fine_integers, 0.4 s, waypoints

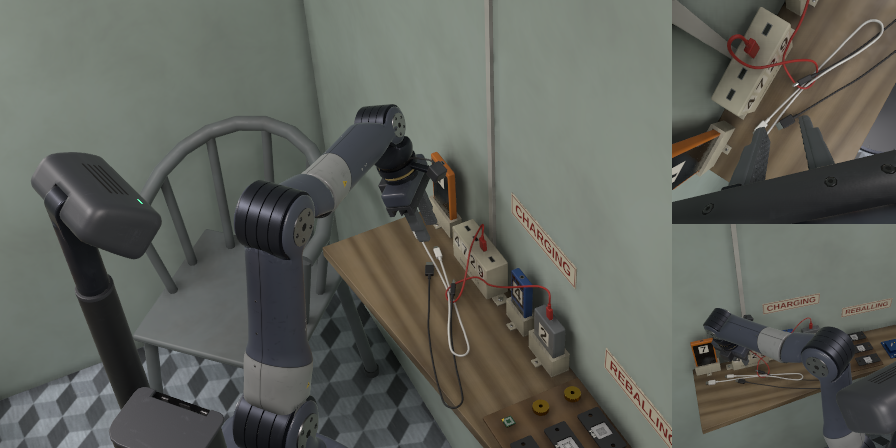R 496 -75 120, 3 -30 -95, -99 -11 0, 34. Base. Camera -796 -705 1475, 62 39 -68, 44 -89 -11
49646,-7522,11964,21776,-19416,3379,3381,0,0,0

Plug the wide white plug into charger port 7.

51381,-5436,11096,18913,-25052,-51,3381,-16,-10,0
